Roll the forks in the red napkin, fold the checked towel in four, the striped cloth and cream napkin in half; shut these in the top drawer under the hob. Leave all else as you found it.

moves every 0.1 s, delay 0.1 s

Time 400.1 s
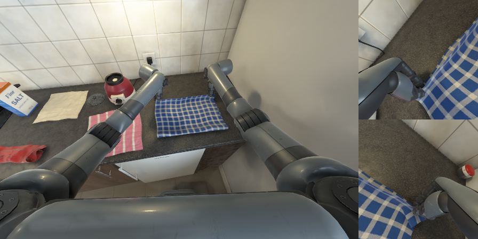C555 R553642401502595469495531595000t515542624i524551625m506551626r487547621e560587303 L468643387496595469490469405000t516463624i524448625m506448625r487452621e435594295 E498555

R499505507 L498505507
R499505507 L498506508
R500505506 L498506508
R500505505 L499505506
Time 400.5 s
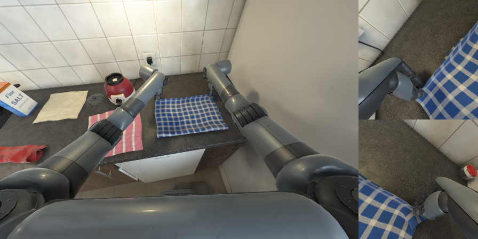C555 R553644403502595469495531595000t515542624i524551625m506551626r487547621e558583306 L467645390496595469490469405000t516463624i524448626m506448625r487452621e437592296 E498555

R500505504 L499505505
R499505503 L499504504
R500503503 L499504503
R501501502
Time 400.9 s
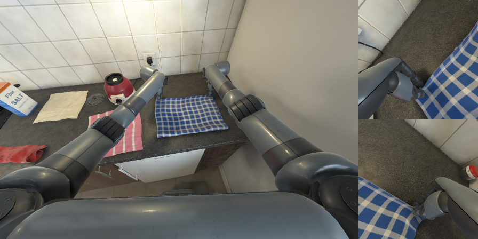C555 R552647405502595469495531595000t515542624i524551625m506551626r487547621e553577309 L467647392496595469490469406000t516463624i524448625m506448625r487452621e439590298 E498555

L499501500
hold
hold
R499501501502499500500 L499500500502500500500
